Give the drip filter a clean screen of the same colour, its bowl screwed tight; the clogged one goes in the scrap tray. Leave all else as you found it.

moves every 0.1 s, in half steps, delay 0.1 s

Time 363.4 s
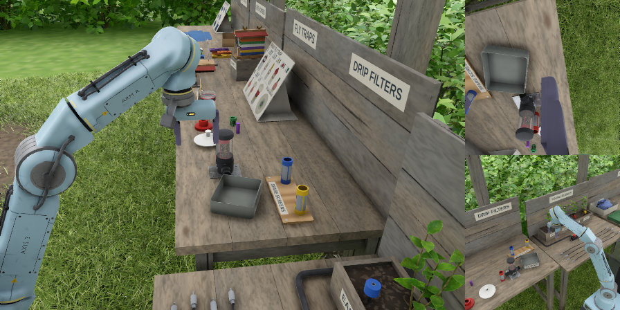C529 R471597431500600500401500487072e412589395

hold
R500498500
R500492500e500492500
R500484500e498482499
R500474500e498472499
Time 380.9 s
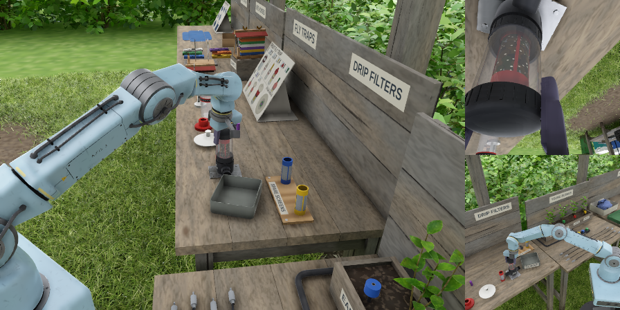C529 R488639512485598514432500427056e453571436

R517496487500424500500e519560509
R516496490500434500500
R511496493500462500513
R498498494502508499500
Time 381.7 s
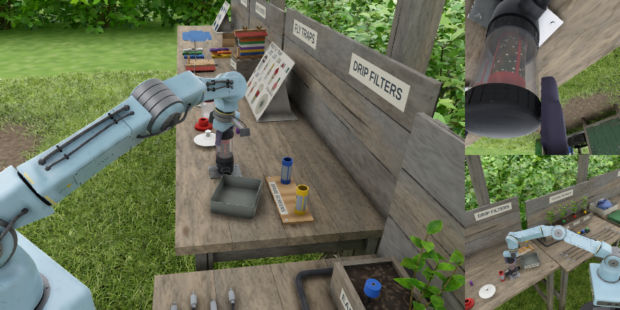C529 R488638510483598512444500417065e458576435

R485500523502586499500e446450521
R490498525502588499500e449466524
R495498526500590500500
R499500527500592500500
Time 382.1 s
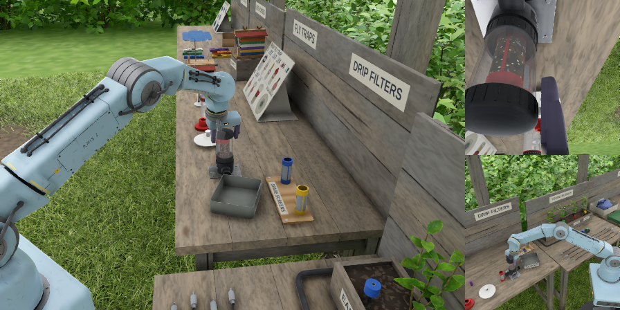C529 R485638514494598520405500470069e447565438

R501502529500592500500
R507500527500594500500
R514500527502598499500
R517500524502600499500
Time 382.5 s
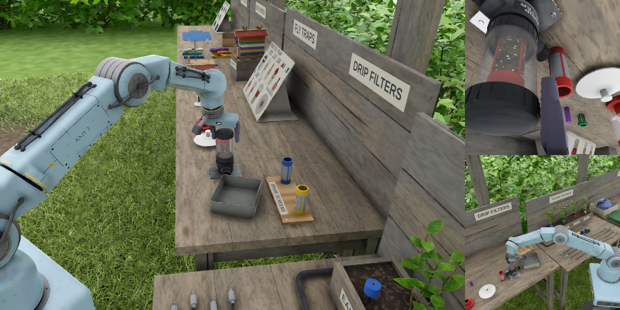C529 R486638520508598519408500540069e439565445

R521500517500600500500
R523502510500592500500
R521502503500576500500
R514500498500544500460
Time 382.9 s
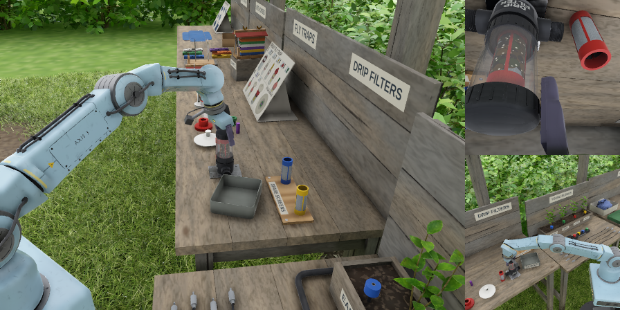C529 R491639524519598509457500590069e434576453

R501500496500494500460
R492500492500452500460
R483498490500420500460
R482498486500404500490
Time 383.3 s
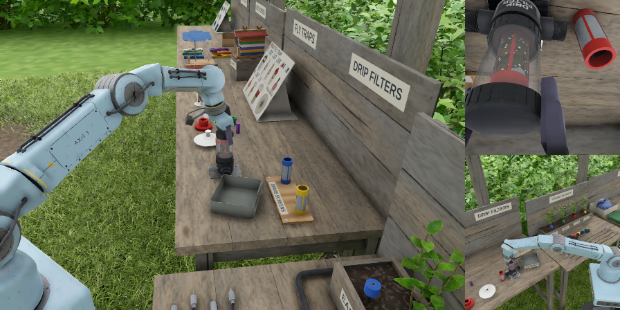C529 R491639523518598511446500584056e434576452

R483498484500402500490
R487498481498404501490
R492498477498406501500
R496498476500406500500
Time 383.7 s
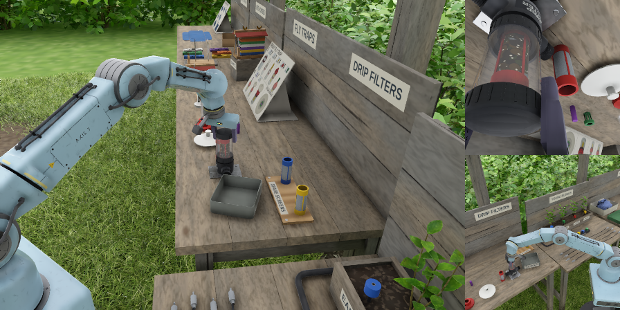C529 R487639519505598520404500527056e439566445

R500498477500408500500
R502498477499408498500
R506498478499410498500
R511498478500414500500
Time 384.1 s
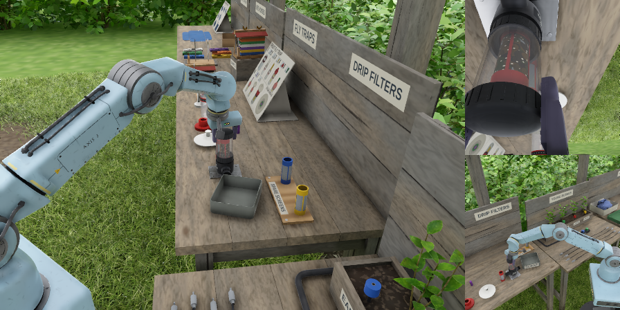C529 R486638514491598519409500459056e447566439

R512498482500416500500e538540488
R514498484500416500500e541552491
R517496487500418500500e531562500
R518496489500430500500e512558513
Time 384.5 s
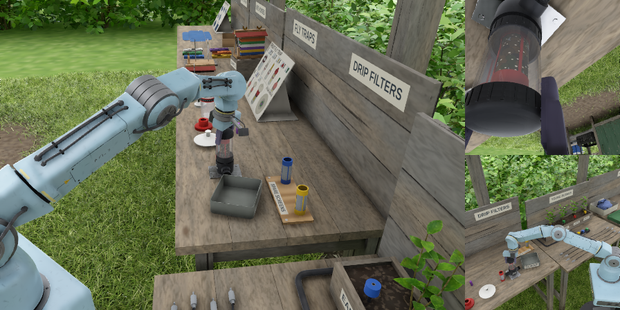C529 R489638510482598510452500412056e455574436

R514496492500444500500e497548521
R509498495500466500500
hold
R502498499
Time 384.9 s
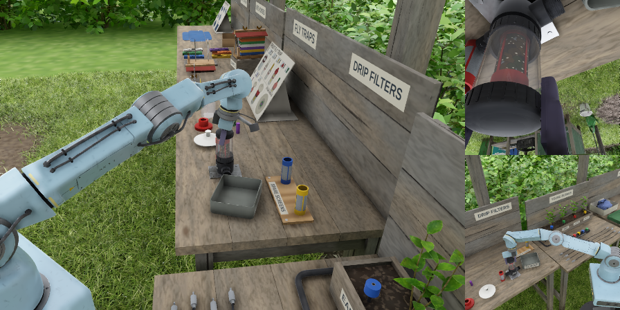C529 R491638509479598503485500401056e456585440

hold
hold
R495498497502524499513
R489498497502548499500
